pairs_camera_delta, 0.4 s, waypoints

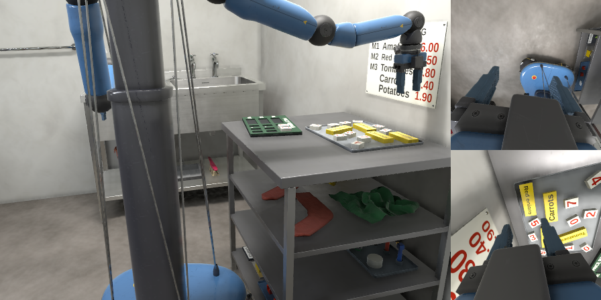R 651 -219 1303, 10 95 31, -97 16 -18, 54. L -496 -149 1651, 3 95 30, 100 -2 -6, 94. Base. Camera 1216, -3 -95 -30

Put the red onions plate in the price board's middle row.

R: position x=+0 y=+3 z=+1 rotation rx=+0.0 ry=+0.1 rz=-0.1 | L: position x=+0 y=+2 z=+1 | base forward=+0 left=+0 turn_left=+0.0
